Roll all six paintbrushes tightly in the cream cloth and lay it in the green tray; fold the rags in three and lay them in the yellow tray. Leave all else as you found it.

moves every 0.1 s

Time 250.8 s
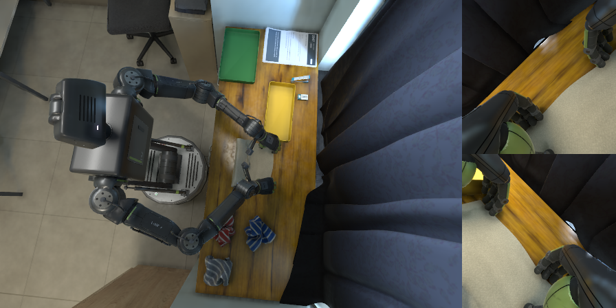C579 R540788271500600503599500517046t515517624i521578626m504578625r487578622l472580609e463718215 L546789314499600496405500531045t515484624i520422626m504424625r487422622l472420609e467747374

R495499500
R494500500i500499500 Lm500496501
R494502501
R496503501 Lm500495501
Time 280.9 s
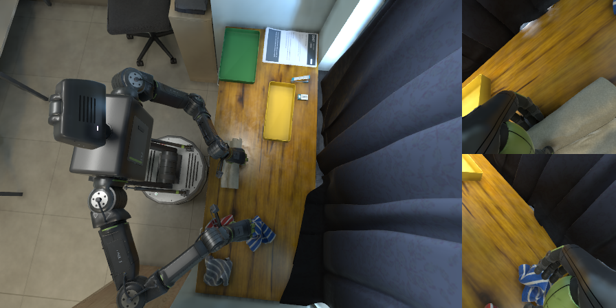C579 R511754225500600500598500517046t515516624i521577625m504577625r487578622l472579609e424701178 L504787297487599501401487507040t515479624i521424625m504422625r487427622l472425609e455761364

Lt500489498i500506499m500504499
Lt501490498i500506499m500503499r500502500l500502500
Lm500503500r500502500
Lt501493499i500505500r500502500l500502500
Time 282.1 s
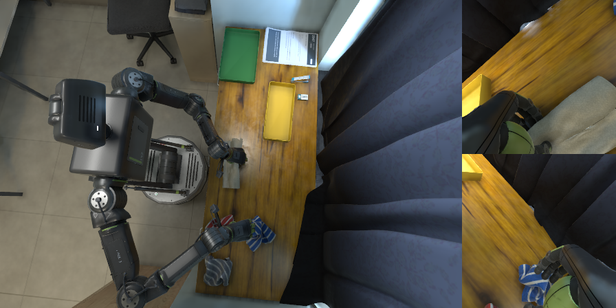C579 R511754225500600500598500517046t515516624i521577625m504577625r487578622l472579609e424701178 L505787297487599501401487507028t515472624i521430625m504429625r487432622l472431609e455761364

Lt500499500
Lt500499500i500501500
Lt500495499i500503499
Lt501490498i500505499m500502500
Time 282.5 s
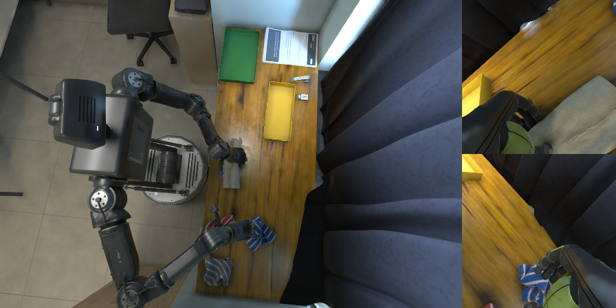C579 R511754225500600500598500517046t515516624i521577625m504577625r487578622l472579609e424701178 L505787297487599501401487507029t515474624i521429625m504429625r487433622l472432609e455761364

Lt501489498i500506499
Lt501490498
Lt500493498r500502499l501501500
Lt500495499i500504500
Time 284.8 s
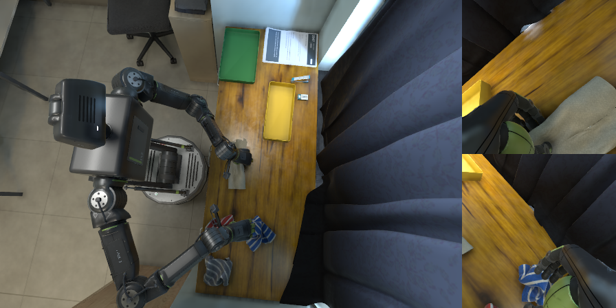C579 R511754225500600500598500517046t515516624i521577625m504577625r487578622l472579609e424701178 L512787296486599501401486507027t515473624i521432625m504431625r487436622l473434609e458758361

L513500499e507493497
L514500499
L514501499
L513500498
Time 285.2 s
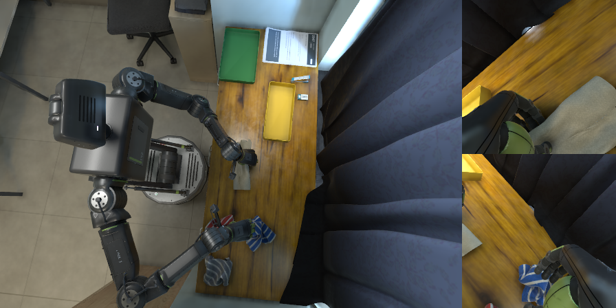C579 R511754225500600500598500517046t515516624i521577625m504577625r487578622l472579609e424701178 L518787295486599501401486507026t515473624i521432625m504431625r487436622l473434609e461756360

L512500498
L511501499
L510500500
L507500500
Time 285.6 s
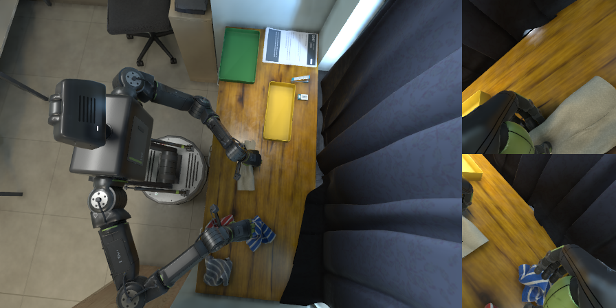C579 R511754225500600500598500517046t515516624i521577625m504577625r487578622l472579609e424701178 L523787294486599501401486507026t515473624i521432625m504431625r487436622l473434609e463753358

L504501500
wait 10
L499500501
hold
hold
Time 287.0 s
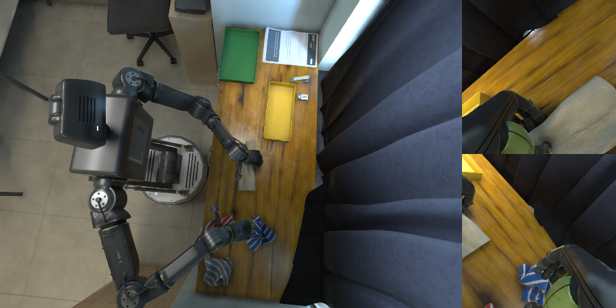C579 R511754225500600500598500517046t515516624i521577625m504577625r487578622l472579609e424701178 L524787294486599501401486507026t515473624i521432625m504431625r487436622l473434609e463753357

Lt500493499r501500500l500499500
Lt500497500i500501500m499500500r501497500l500497500
Lt500502500i500499500m500499500r500495500l500494500
Lt500504500i500498500r500494500l500494500
Lt500504500
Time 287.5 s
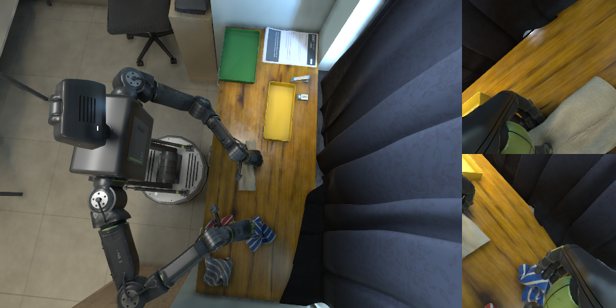C579 R511754225500600500598500517046t515516624i521577625m504577625r487578622l472579609e424701178 L524787294486599501401486507029t515475624i521431625m504430625r487431622l473429609e463753357

Lt500503500
Lt500505500i500497500m500497500r500497500l500496500
Lt500505500l500497500
hold
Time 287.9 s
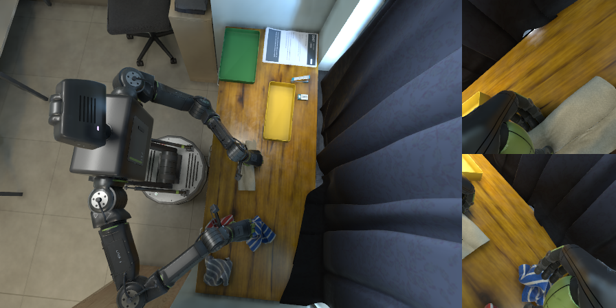C579 R511754225500600500598500517046t515516624i521577625m504577625r487578622l472579609e424701178 L524787294486599501401486507037t515480624i521428625m504428625r488427622l472425609e463753357

Lt500501500
Lt500502500i500497500m500497500r500497500l500497500
Lt500501500
hold
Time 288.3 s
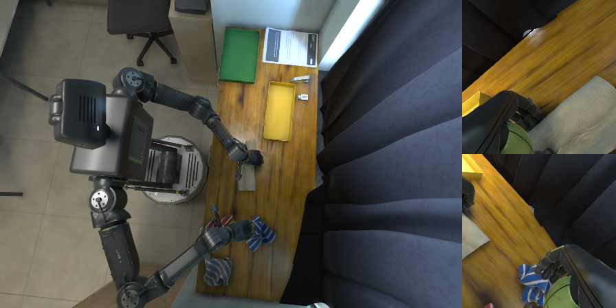C579 R511754225500600500598500517046t515516624i521577625m504577625r487578622l472579609e424701178 L524787294487599501401486507042t515482624i521424625m504425625r488424622l472422609e463753357

Lr500499500
Lt500502500i500498500m500498500r500498500l500498500
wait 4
L498495501t500499500
L497490501i500501500r500504500l500504500
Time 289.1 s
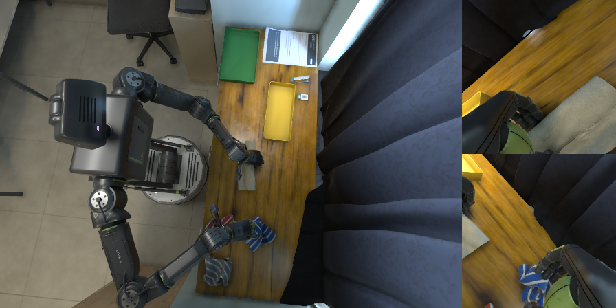C579 R511754225500600500598500517046t515516624i521577625m504577625r487578622l472579609e424701178 L524786294487599501401487507046t515483624i521423625m504423625r487422622l472420609e463753357

L497485501t501494500i500503500m500501500r500506500l500506500
L496483500t500497500i500504500m500504500r500503500l500503500
L493485500500500501500t500496500i500502500m500501500r500503500l500503500
L490489501500500502500t500497500i500504500m500504500r500502500
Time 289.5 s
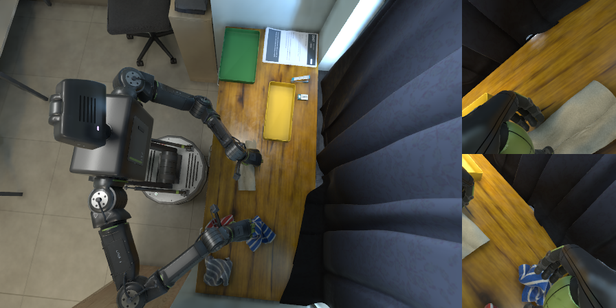C579 R511754225500600500598500517046t515516624i521577625m504577625r487578622l472579609e424701178 L522781294486599501401486507039t515480624i521426625m504425625r488427622l472425609e464752357

L489493502500500504500t500498500i500501500m500501500e503496502
L488495502500499505500t500494499i500504500m500502500r500503500l500503500e504495503
L487496501500499505500t500496500i500505500m500505500r500503500l500503500e504495503
L486498501500500505500t500496500r500505500l500505500e503496503
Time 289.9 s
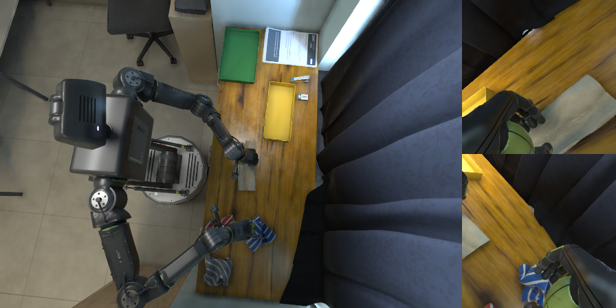C579 R511754225500600500598500517046t515516624i521577625m504577625r487578622l472579609e424701178 L516778294479598501402479506029t515474624i521431625m504429625r488431622l472429609e465750358

L487499501500500504500t500497500i500505500m500505500r500504500l500504500e502497503
L489502501500499504500t500497500m500505500r500503500e502497503
L490507501t500499500i500501500m500501500e502497505
L491511502500500502500t500494499i500503499m500501500e502498508
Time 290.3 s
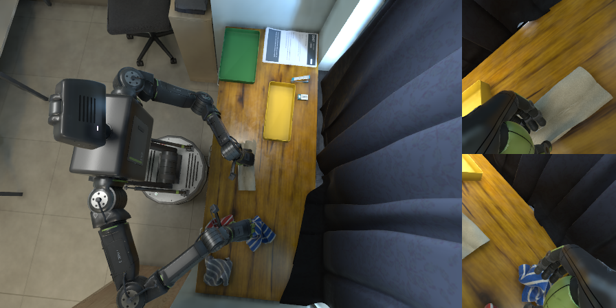C579 R511754225500600500598500517046t515516624i521577625m504577625r487578622l472579609e424701178 L512781294474597501403474505022t515472624i521435625m504434625r488435622l472432609e466749361

L493511502t500499500i500501500e502498507
L496508501500500500500t500496499i500503499m500502499e502498505
L498503501t500501500i499500500m500501500
Lt500496499i500502500m500501500
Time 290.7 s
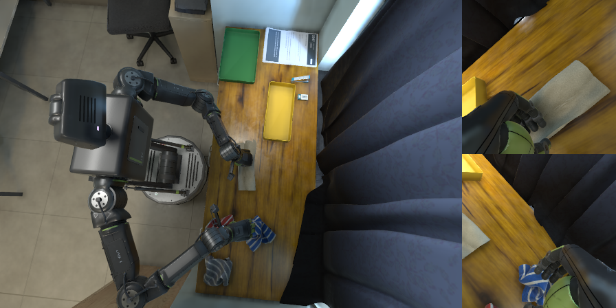C579 R511754225500600500598500517046t515516624i521577625m504577625r487578622l472579609e424701178 L510784295474597501404474505016t516468623i521437625m504435625r488435622l472432609e466749363

Lt500501500i500499500m500499500
Lt500496500i500502500m500501500
Lt499503501i500498500
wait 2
L499500500
Lt500501500
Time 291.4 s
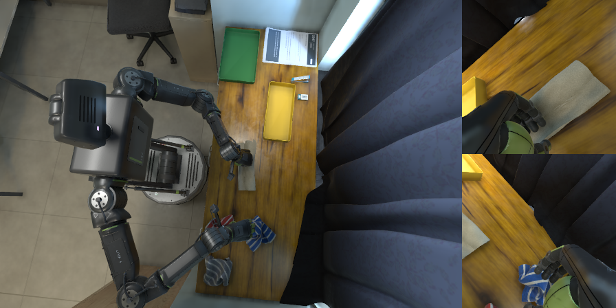C579 R511754225500600500598500517046t515516624i521577625m504577625r487578622l472579609e424701178 L510784295474597501404474505019t515470624i521436625m504436625r488435622l472432609e466749363

L498501501
L498502502
L498502502
L497502501
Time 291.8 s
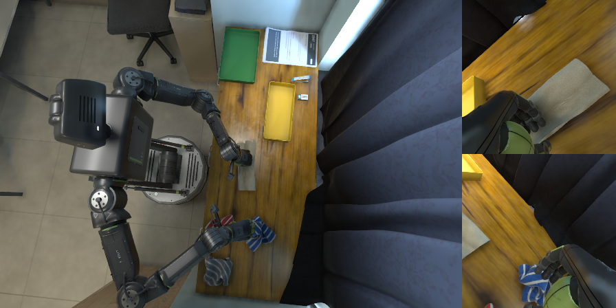C579 R511754225500600500598500517046t515516624i521577625m504577625r487578622l472579609e424701178 L510785295474597501404474505020t515471624i521435625m504436625r488435622l472432609e466749363

L497502501
L498502501
L498502501
L498502501
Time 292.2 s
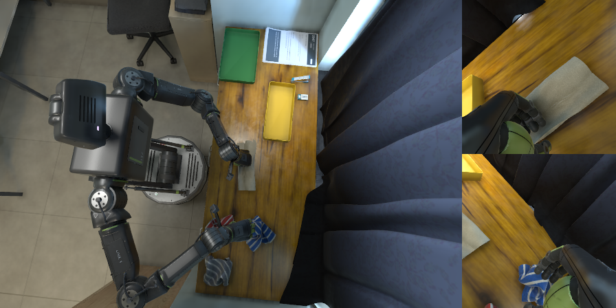C579 R511754225500600500598500517046t515516624i521577625m504577625r487578622l472579609e424701178 L509786295474597501404474505020t515471624i521435625m504436625r488435622l472432609e465750364

L499502501
L499502501
L499503501
L499503501m500499501
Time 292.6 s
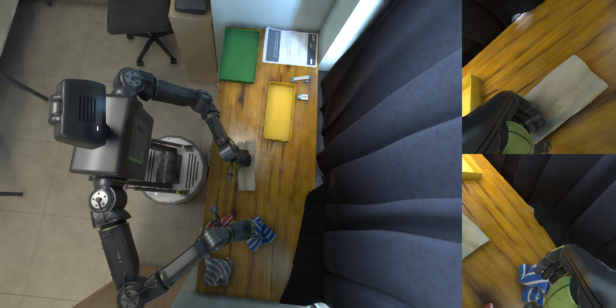C579 R511754225500600500598500517046t515516624i521577625m504577625r487578622l472579609e424701178 L509787295474597501404474505019t515471624i521435625m504437624r488435622l472432609e465750364

L499498501m500498501
L500497501m500497501
Lm500497501
hold
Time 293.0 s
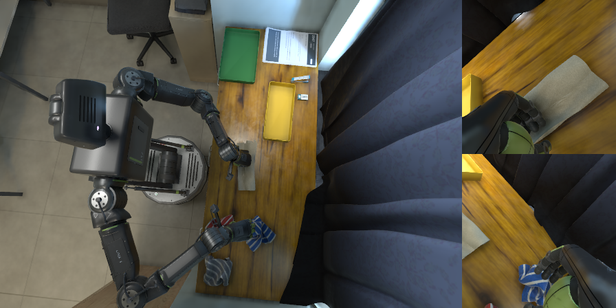C579 R511754225500600500598500517046t515516624i521577625m504577625r487578622l472579609e424701178 L509787295474597501404474505020t515471624i521435625m504436625r488435622l472432609e465750364

hold
Lm500499500
hold
L498499501
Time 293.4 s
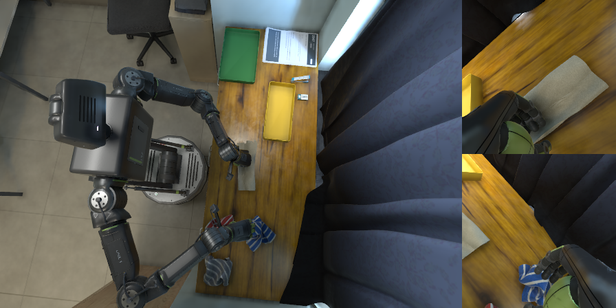C579 R511754225500600500598500517046t515516624i521577625m504577625r487578622l472579609e424701178 L509787295474597501404474505020t515471624i521435625m504435625r488435622l472432609e465750364

L497500501
L496500501
L494499501m500501500
L493499501
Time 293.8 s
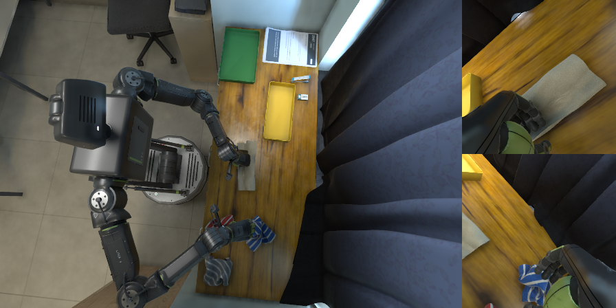C579 R511754225500600500598500517046t515516624i521577625m504577625r487578622l472579609e424701178 L507787295474597501404474505020t515471624i521435625m504435625r488435622l472432609e464751364

L492499502
L491499502
L491499501
L491499501
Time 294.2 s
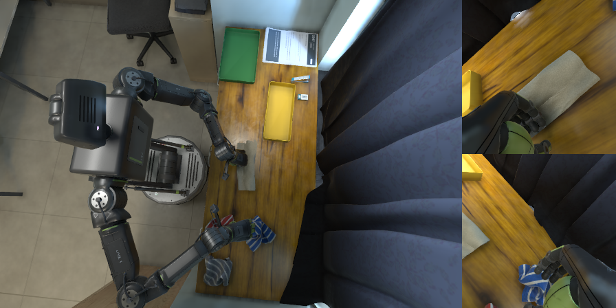C579 R511754225500600500598500517046t515516624i521577625m504577625r487578622l472579609e424701178 L504787295474597501404474505020t515471624i521435625m504436625r488435622l472432609e463752365

L491499502e502497504
L491499502e504495505
L492499502e504495504
L491499501
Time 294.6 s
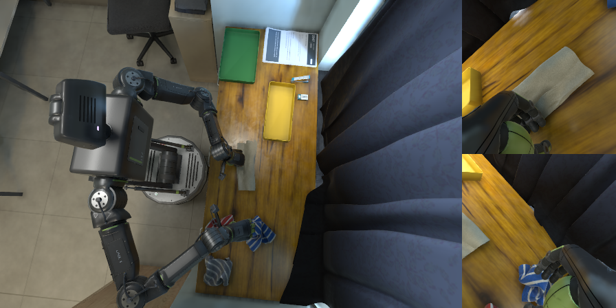C579 R511755225500600500598500517046t515516624i521577625m504577625r487578622l472579609e424701178 L501788295474597501404474505020t515471624i521435625m504436625r488435622l472432609e464751367

L491499501
L492499501
L492499502e502496503
L491499502e504494504
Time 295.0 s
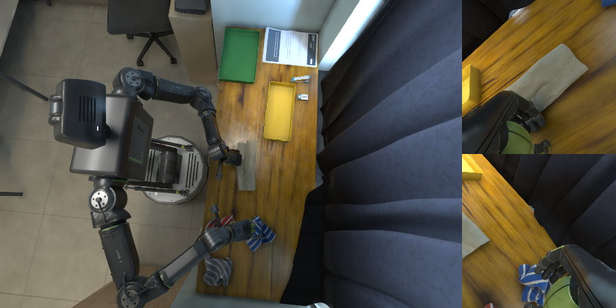C579 R511754225500600500598500517046t515516624i521577625m504577625r487578622l472579609e424701178 L497787295474597501404474505020t515471624i521435625m504436625r488435622l472432609e464751369

L492499502e504495504
L491499501e502498502
L491499501
L492499501
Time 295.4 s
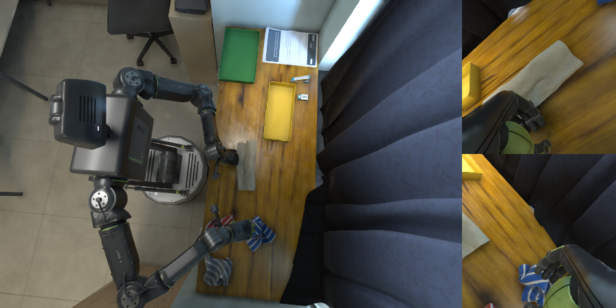C579 R511754225500600500598500517046t515516624i521577625m504577625r487578622l472579609e424701178 L494787296474597501404474505020t515471624i521435625m504436625r488435622l472432609e465750370

L493499502
L495499502
L496499501
hold
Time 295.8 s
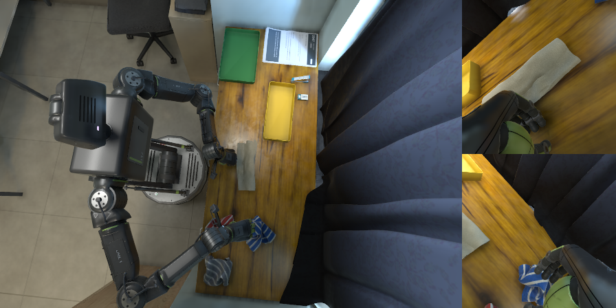C579 R511754225500600500598500517046t515516624i521577625m504577625r487578622l472579609e424701178 L492787296474597501404474505020t515471624i521435625m504436625r488435622l472432609e464751371

hold
hold
L502497501
L504495501
L507492502501500500500
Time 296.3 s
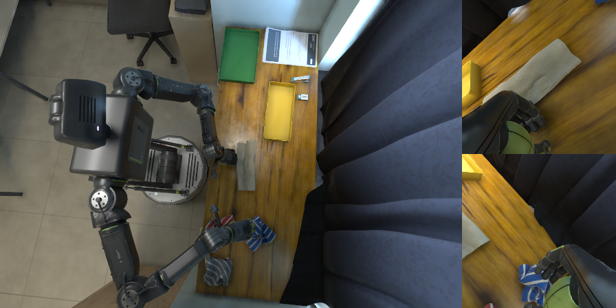C579 R511754225500600500598500517046t515516624i521577625m504577625r487578622l472579609e424701178 L492787296474596501404474505020t515471624i521435625m504436625r488435622l472432609e464750370

L510492502
L513494501
L514496501
L513497502
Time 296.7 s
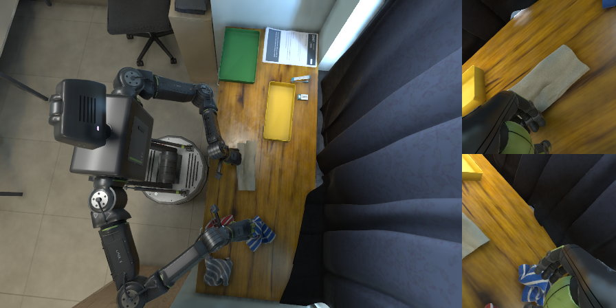C579 R511754225500600500598500517046t515516624i521577625m504577625r487578622l472579609e424701178 L498784296474596502404474505020t515471624i521435625m504436625r488435622l472432609e466748369

L513499502
L514499501
L514499501
L512502501
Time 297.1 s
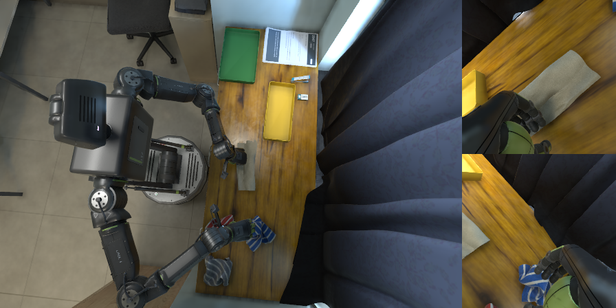C579 R511754225500600500598500517046t515516624i521577625m504577625r487578622l472579609e424701178 L504784297474596502404473505020t515471624i521435625m504436625r488435622l472432609e468746368

L509506501
L505507501
L501506502
L499504501
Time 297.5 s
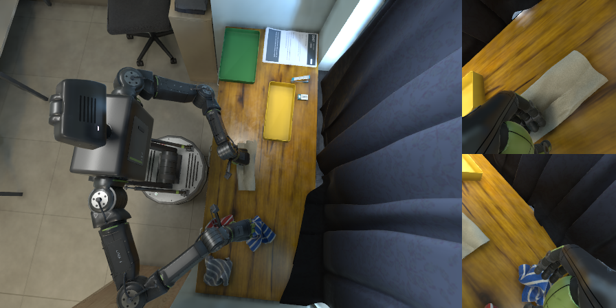C579 R511754225500600500598500517046t515516624i521577625m504577625r487578622l472579609e424701178 L507787297474596502404473505020t515471624i521435625m504436625r488435622l472432609e467747368

L499501501
hold
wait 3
L500500501
L499501501
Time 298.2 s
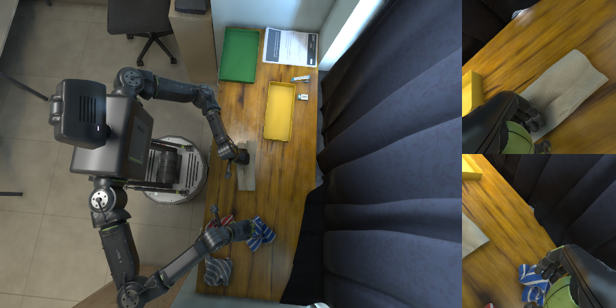C579 R511754225500600500598500517046t515516624i521577625m504577625r487578622l472579609e424701178 L507788297474596502404474505020t515471624i521435625m504436625r488435622l472432609e467747368

L499501501
L499501501
Li500500501
L498501501
L496501501
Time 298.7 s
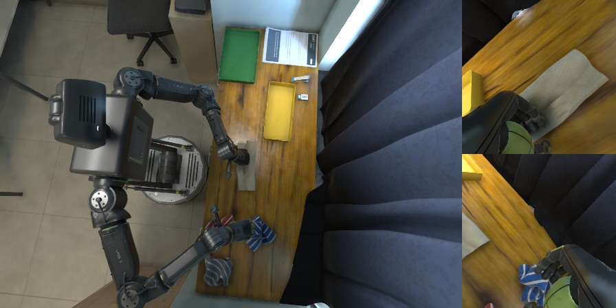C579 R511754225500600500598500517046t515516624i521577625m504577625r487578622l472579609e424701178 L507788297474597502404474505019t515471624i521437625m504436625r488435622l472432609e467747368

L494501501
L493501502
L492501502i500498500
L491501502
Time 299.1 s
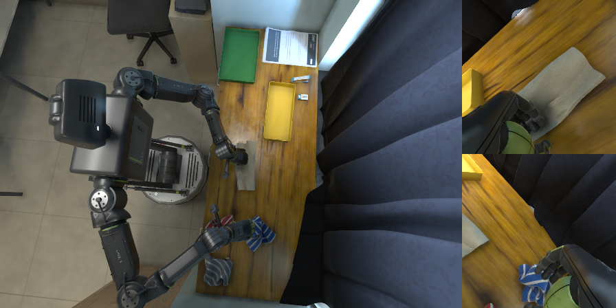C579 R511754225500600500598500517046t515516624i521577625m504577625r487578622l472579609e424701178 L504788297474597502404474505019t515471624i521436625m504436625r488435622l472432609e467748369

L491501501i500498500
L491501501i500498501
L490501502
L490501502
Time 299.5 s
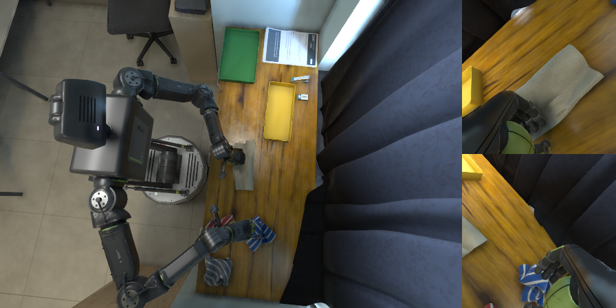C579 R511754225500600500598500517046t515516624i521577625m504577625r487578622l472579609e424701178 L501788297474597502404474505020t515471624i521436626m504436625r488435622l472432609e466749370

L491502502
L491502502
L491501502
L490501502
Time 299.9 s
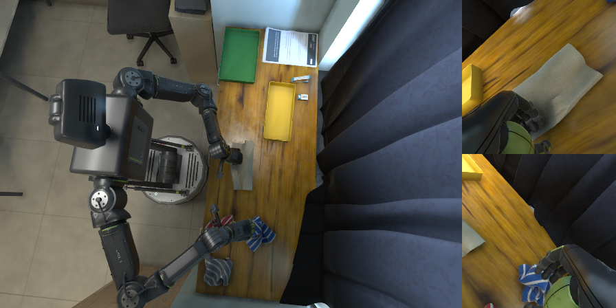C579 R511754225500600500598500517046t515516624i521577625m504577625r487578622l472579609e424701178 L498788297474597502403474505020t515471624i521435626m504436625r488435622l472432609e465750370

L490501502
L490502502i500499500
L490502502
L491501502
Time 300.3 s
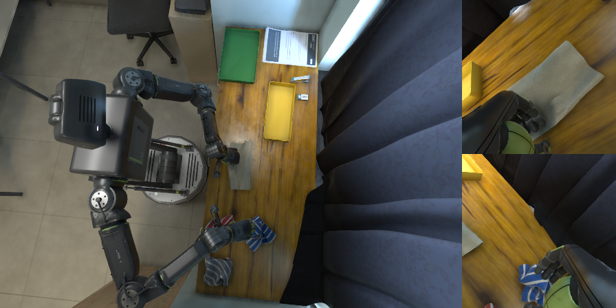C579 R511754225500600500598500517046t515516624i521577625m504577625r487578622l472579609e424701178 L495788298474597502404474505020t515471624i521436625m504436625r488435622l472432609e464751371

L491501501
L491501501
L491501501
L492501502
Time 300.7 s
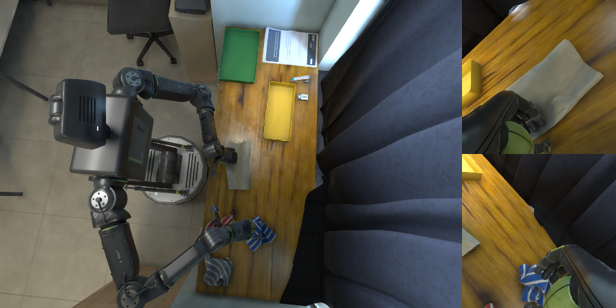C579 R511754225500600500598500517046t515516624i521577625m504577625r487578622l472579609e424701178 L492788298474597502404474505020t515471624i521435625m504436625r488435622l472432609e463752371

L494501502
L496501501
L497501501
Li501500500
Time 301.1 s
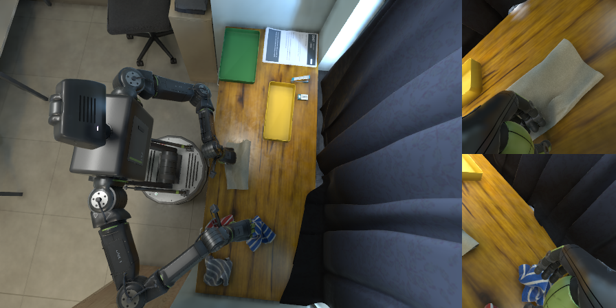C579 R511754225500600500598500517046t515516624i521577625m504577625r487578622l472579609e424701178 L491788298474597502404474505020t515471624i521435625m504436625r488435622l472432609e463752372

hold
hold
Li500499500
hold
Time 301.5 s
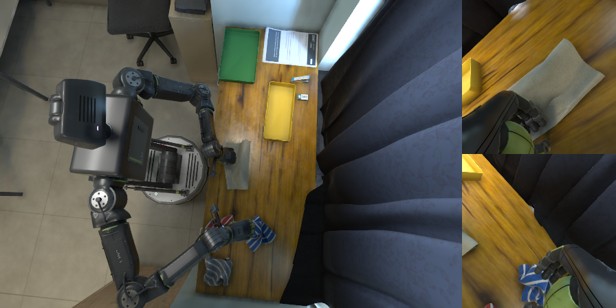C579 R511754225500600500598500517046t515516624i521577625m504577625r487578622l472579609e424701178 L491788298474597502404474505019t515471624i522436625m504436625r488435622l472432609e463752372

hold
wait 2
Li499499501
Lt500499500i499500501m500501500r500501500l500502500
L499499501500500499500t501497500i499500500r500506500l501506500
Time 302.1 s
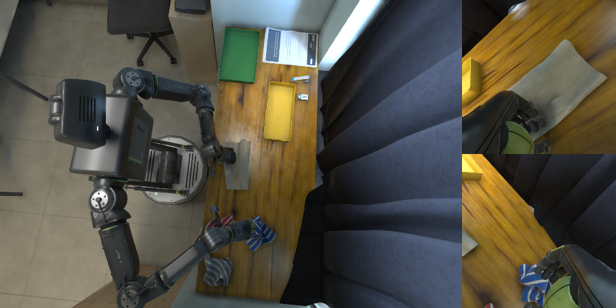C579 R511754225500600500598500517046t515516624i521577625m504577625r487578622l472579609e424701178 L491788298474597502404474505019t515470624i521437625m504436625r488435622l472433609e463752372

L499497500500500498500t500500501i500501500r500504500l500504500
L501494500499500496500t500498500i500502500m500501500r500506500l500506500
L503492498499500495500t500499500i501501500m500501500r500501500l500502500
L506494498499500494500m500501500
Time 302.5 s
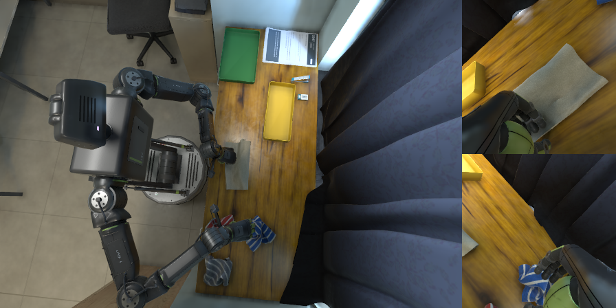C579 R511754225500600500598500517046t515516624i521577625m504577625r487578622l472579609e424701178 L492786297479598501402479505016t515468624i521438625m504437625r488441622l472439609e463752372

L507496497499500493500r500497500l500496500
L508498497499500493500r500497500
L508499497499500494500
L508499498499500494500
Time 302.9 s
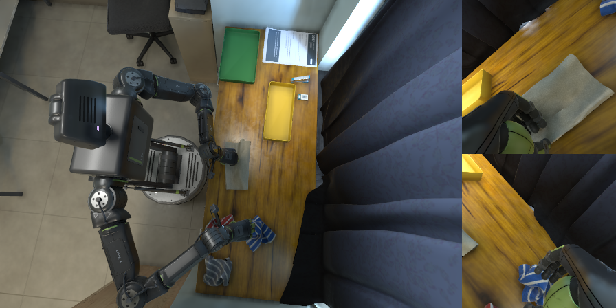C579 R511754225500600500598500517046t515516624i521577625m504577625r487578622l472579609e424701178 L496786296488599500401488505015t515468624i521438625m504438625r488438622l472436609e463752372

L508499497499500494500
L508500498500500494500
L507502498500500495500
L504504499499500496500
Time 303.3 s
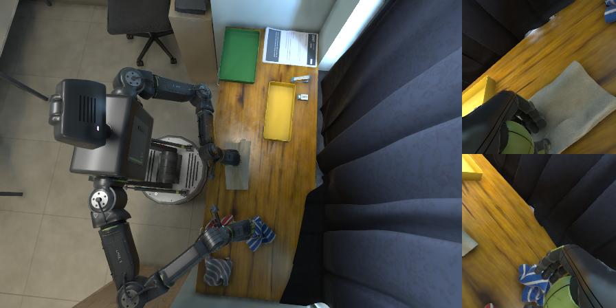C579 R511754225500600500598500517046t515516624i521577625m504577625r487578622l472579609e424701178 L500786294496600500400497505015t515468624i521438625m504438625r488438622l472435609e463751371

L501505500
L499503501
hold
hold
